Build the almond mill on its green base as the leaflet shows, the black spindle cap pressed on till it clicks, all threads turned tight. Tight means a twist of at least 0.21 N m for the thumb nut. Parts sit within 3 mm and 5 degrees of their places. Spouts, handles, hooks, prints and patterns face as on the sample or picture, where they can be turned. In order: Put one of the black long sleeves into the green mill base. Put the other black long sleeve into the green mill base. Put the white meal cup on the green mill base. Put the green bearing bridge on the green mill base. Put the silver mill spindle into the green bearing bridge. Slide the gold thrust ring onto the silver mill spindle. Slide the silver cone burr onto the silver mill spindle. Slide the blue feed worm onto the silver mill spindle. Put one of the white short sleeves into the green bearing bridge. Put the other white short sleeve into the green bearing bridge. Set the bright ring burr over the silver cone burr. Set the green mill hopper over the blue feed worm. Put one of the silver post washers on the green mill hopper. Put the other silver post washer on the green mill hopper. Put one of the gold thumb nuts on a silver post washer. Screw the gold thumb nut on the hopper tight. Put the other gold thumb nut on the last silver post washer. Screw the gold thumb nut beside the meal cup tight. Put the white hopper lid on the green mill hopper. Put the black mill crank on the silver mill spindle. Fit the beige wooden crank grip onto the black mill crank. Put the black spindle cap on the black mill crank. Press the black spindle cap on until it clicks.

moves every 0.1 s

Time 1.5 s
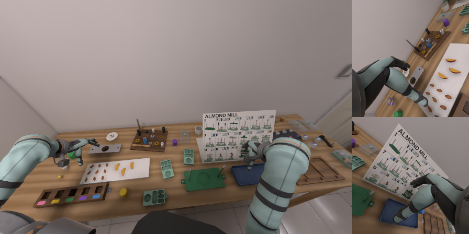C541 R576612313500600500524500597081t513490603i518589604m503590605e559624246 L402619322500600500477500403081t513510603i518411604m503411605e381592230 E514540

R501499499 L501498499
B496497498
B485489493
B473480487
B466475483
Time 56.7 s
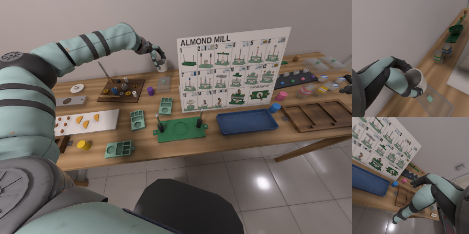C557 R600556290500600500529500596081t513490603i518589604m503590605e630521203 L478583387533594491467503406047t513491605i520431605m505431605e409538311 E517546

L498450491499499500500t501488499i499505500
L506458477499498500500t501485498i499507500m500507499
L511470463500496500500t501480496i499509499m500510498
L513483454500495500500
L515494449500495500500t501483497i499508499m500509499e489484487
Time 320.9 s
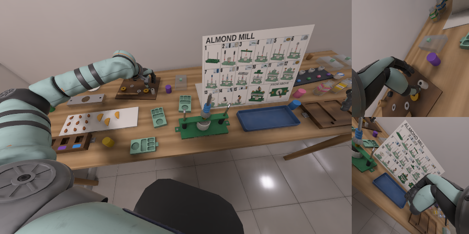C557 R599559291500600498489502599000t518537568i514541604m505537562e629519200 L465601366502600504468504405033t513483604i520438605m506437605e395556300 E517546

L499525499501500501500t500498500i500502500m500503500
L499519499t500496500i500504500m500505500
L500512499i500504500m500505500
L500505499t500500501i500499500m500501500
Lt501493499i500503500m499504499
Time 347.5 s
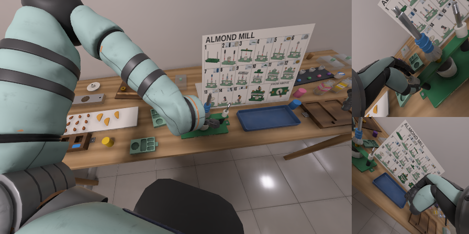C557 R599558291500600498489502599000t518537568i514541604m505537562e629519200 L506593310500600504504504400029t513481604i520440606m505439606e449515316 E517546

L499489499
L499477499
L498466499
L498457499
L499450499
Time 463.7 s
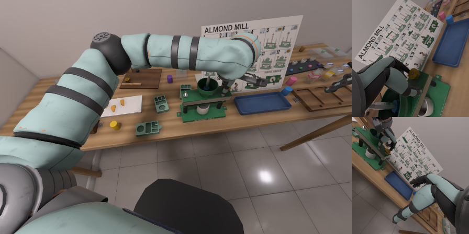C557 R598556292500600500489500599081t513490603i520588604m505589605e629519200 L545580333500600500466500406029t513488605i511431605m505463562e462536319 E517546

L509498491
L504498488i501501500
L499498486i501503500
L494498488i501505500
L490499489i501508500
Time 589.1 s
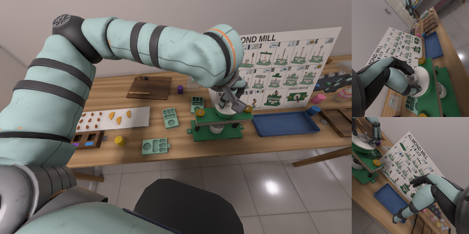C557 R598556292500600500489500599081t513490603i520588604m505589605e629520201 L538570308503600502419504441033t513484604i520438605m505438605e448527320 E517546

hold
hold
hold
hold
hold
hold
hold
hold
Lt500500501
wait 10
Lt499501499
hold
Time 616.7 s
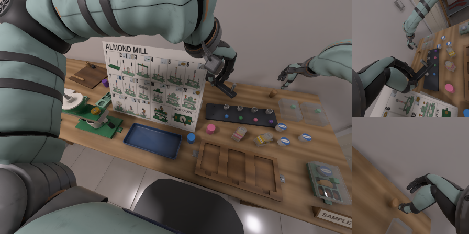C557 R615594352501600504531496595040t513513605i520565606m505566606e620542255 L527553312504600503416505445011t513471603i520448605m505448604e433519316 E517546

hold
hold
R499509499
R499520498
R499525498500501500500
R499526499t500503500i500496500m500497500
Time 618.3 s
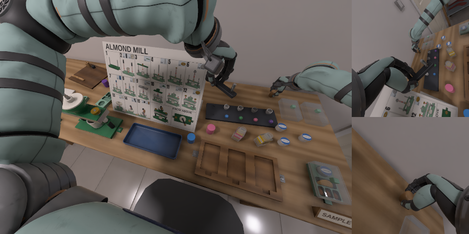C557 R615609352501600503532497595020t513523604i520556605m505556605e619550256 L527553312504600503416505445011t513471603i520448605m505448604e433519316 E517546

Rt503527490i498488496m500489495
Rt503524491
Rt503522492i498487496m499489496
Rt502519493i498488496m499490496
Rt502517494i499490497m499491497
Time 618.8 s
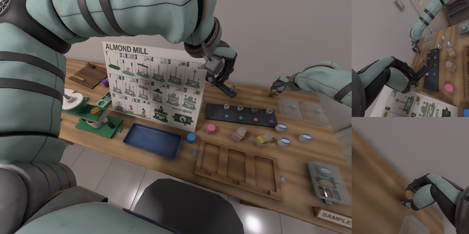C557 R615609352501600503532497595017t513526604i520555605m505555605e619550256 L527553312504600503416505445011t513471603i520448605m505448604e433519316 E517546

Rt502514496i499492498m500494498
R499497499t501511497i499494499m500495499
R499491499t501509497 Lt500484495i499509497m500509497
R499484499t501508498i499495499m500496499
R499476499t501506499m500497499
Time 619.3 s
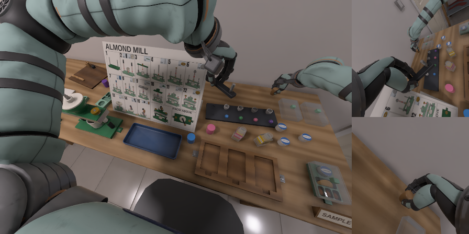C557 R615604352501600503532497595018t513525604i520556606m505555605e619548256 L527553312504600503416505445011t512472604i520448604m506448605e433519316 E517546

R499468498e500483500
R497460494500499500500t501506499i499496499 Lt501483493
R494456488500498500500m500498499
R490461477500496500500t501505499i499497499
R486469467500495500500m500499499
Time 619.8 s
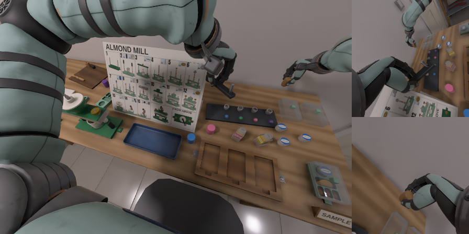C557 R612585345501600504528496596019t513524605i520556606m505555605e623537250 L527553312504600502416505445011t512472603i520449604m506448605e433520316 E517546

R483473461499494500500t500504499
R482476459499493500500t500505498
R482478459499493501500t500507498i499496499m500497499 Lt503483494m499509496
R482478459499493501500t501509498i499495499m500496499
R482477459499493500500t501513496i499493498m500494498
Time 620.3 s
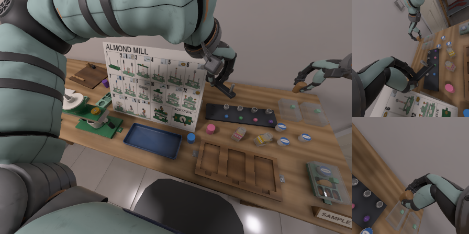C557 R603572323501600504516496599018t513525604i520556605m505555605e630529232 L527553312504600503416505445011t513472604i520449604m505448605e433520316 E517546

R482477459499493500500t502515496i499492498m500494498
R482478461499493501500i499491498m500494498
R484481465499494501500t501513496i499492498
R488485474499495500500t501512496
R492490482499497500500t501510497i499494498m500495498
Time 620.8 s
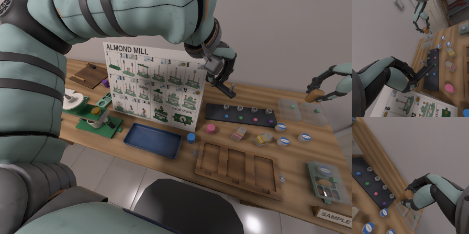C557 R596563306501600504505496600018t513525604i520556606m505555605e631523216 L527553313504600503416505445011t513472604i520449604m505448605e433520317 E517546

R495494491t501509498m500496499
Rt501509498
hold
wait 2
Rm500497499
Rt501509498i499495499
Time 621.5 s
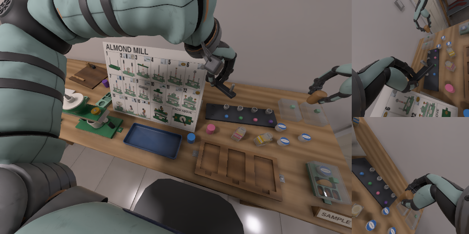C557 R595562304500600503505497600018t513524604i520555605m505555605e631522215 L527553313504600503416505445011t513472604i520449604m505448605e433520317 E517546

hold
Rt501508498
hold
Rt501507498i500495499
Rm500498499 B499503499
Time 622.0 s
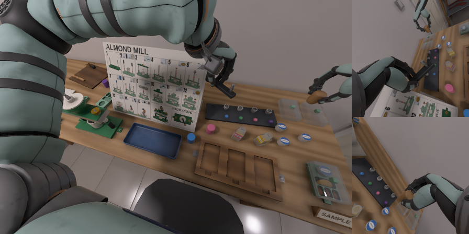C557 R595562304500600503505497600018t513524604i520556605m505555605e631522215 L527553313504600503416505445011t513472604i520449604m505448605e433520317 E517546

B497509497
Ri499496499 B496516495
Ri499495499m500497499 B494522494
Rt501508498 B492527492
Rt501509498m500496499 B490533490
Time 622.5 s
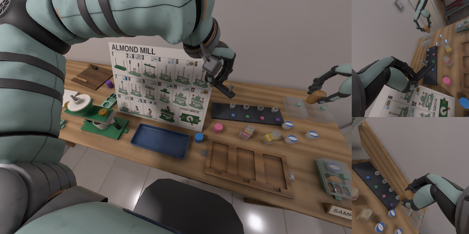C557 R594562304500600503505497600018t513525604i520556606m505555605e632522215 L526553313504600503416505445011t513472604i520449604m505448605e434520316 E517546

R499498498i499494498 B489539488
B488544486
Rt501508498i499495498m500497499 Lt503482493 B487548485
Rt501508498 B485553484
B484557482
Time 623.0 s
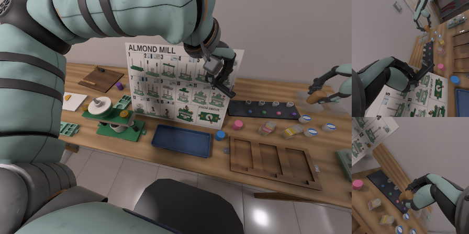C557 R594562304500600503505497600018t513524604i520555605m505555605e633522216 L526553313504600503416505445011t513472604i520449605m505448605e435520316 E517546

Rt501509498i499495499 B484560481
Rt501510497i499494499m500496499 B483563481
B482565480
B481567479
Rt501509498 B481568479
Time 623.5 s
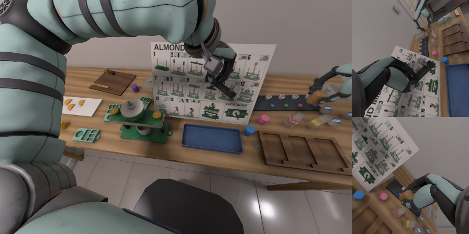C557 R595562304500600503505497600018t513525604i520556605m505555605e634522216 L527553313504600503416505445011t513472604i520448605m505448605e436520316 E517546

Rt501508498m500497499 B482568479
Ri499495499 B482568479
Rt501508498 B481567479
Rt501507498 B482566480
B483564480
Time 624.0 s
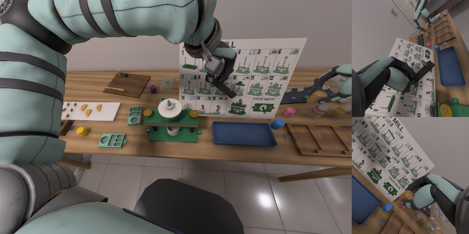C557 R595562304500600503505497600018t513524604i520556606m505555605e635522216 L527553313504600503416505445011t513472604i520448605m505448605e436520316 E517546

Rm501498499 B483562481
B483559482
Rm500497499 B485555483
Rt501509498 B486551484
B487547485
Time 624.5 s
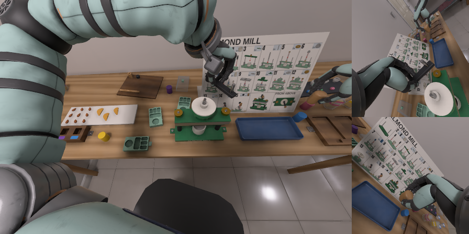C557 R595562304500600503505497600018t513525604i520556606m505555605e634522215 L527553313504600503416505445011t513472604i520448605m505448605e436520316 E517546

B488542487
B490536489
B491531490
Rt501508498 B493525492
Rt501507498 B495519494
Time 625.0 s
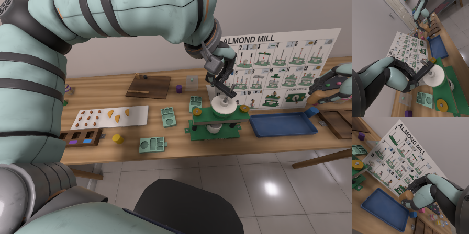C557 R595562304501600503505497600018t513525604i520556606m505555605e633522215 L527553313504600503416505445011t513472604i520448605m505448605e435520317 E517546

B496513496
Rm500497499 B498507498
hold
hold
Rt501508498
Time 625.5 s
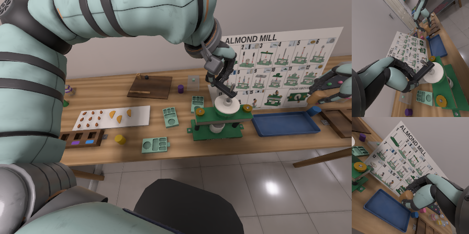C557 R595562304500600503505497600018t513524604i520556606m505555605e631522215 L527553313504600503416505445011t513472604i520448605m505448605e433520317 E517546

hold
hold
hold
hold
hold
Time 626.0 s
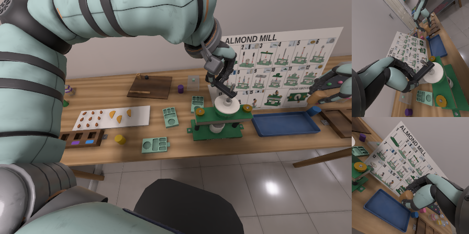C557 R595562304500600503505497600018t513525604i520556606m505555605e631522215 L527553313504600503416505445011t513472604i520448605m505448605e433520317 E517546

L508500494
L517502488500501500500
L524503483500502500500
L527504481500502500500
L522503484
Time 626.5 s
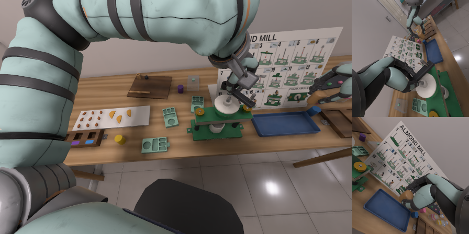C557 R595562304500600503505497600018t513525604i520556606m505555605e631522215 L538555305503600502415504447011t513472604i520448605m505448605e445518317 E517546

L515502488500501499500
L507500493
hold
hold
hold
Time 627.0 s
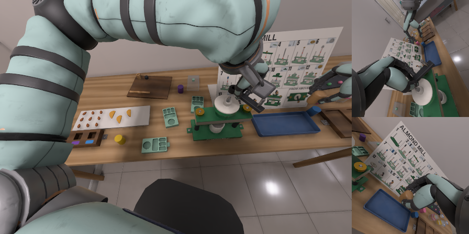C557 R595562304500600503505497600018t513525604i520556606m505555605e631522215 L541556303504600502415505448011t513472604i520448605m505448605e450518317 E517546

Lt501482493i498508498m500509496
hold
hold
hold
hold
L498500500
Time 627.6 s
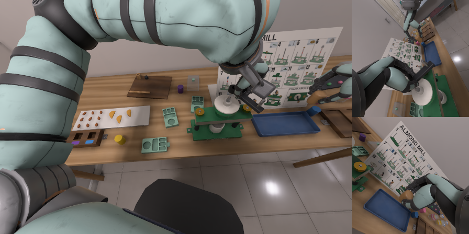C557 R595562304500600503505497600018t513525604i520556606m505555605e631522215 L541556303504600502415505448011t513472604i519448605m506448605e450518317 E517546

L499502500
L499503499499500501500
L499504499
L499504500499500500500
L499504500498500500500
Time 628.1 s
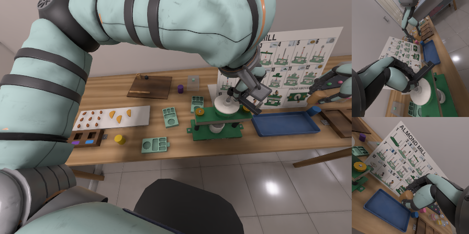C557 R595562304500600503505497600018t513525604i520556606m505555605e631522215 L541559303503600501415503448011t513472604i519448605m506448605e450520318 E517546

L499504500
L499504499
L499503499499500501500
L498503499
L498504499
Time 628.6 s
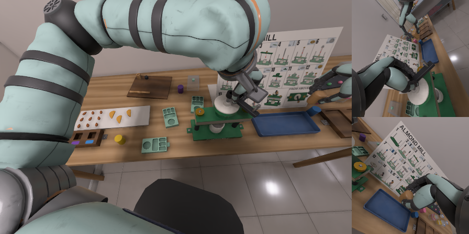C557 R595562304500600503505497600018t513525604i520556606m505555605e631522215 L541562303502600499415501448011t513472604i519448605m506448605e450521318 E517546

L499504499
L499504499
L498504499
L498504500
L499504500
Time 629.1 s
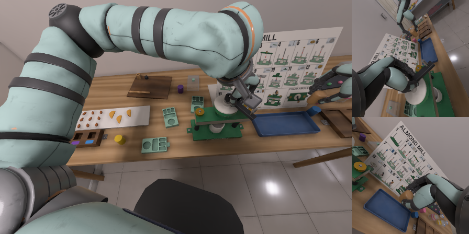C557 R595562304500600503505497600018t513525604i520556606m505555605e631522215 L541565303502600499415501448011t513472604i519448605m506448605e451523319 E517546

L499502499
hold
hold
L499500499t502478490i499510496m499510495
L499502499t501480492i499509497m499509496
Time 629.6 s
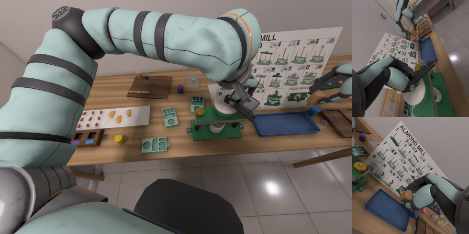C557 R595562304500600503505497600018t513525604i520556606m505555605e631522215 L542566303502600499415501448010t513471603i519448605m506448604e451524319 E517546

Lt500493498i500503499m500503499
Lt500501500i500499500m500499500
L498499500t500502500i500498500m500499500
Lt500502500i500498500m500498500
Lt500502500i500498500m500498500
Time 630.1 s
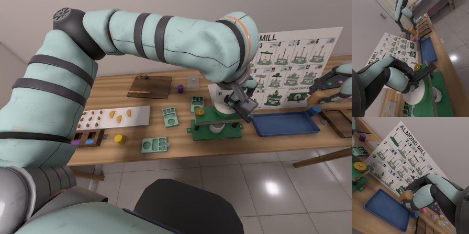C557 R595562304500600503505497600018t513525604i520556606m505555605e631522215 L541567303502600499415501448016t513474604i519446605m506446605e451525319 E517546

Lt500506500i500495500m500494500
Lt500507500i500494500m500494500
Lm499495500
Li501497500
hold
Lt500501501
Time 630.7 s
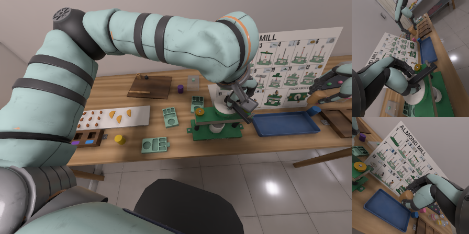C557 R595562304500600503505497600018t513525604i520556606m505555605e631522215 L541567304502600499415501448029t513481604i520439605m505440605e451525319 E517546

hold
hold
L499489499
L499479499
L498474499
L495473501t500503500i500498500m500497500
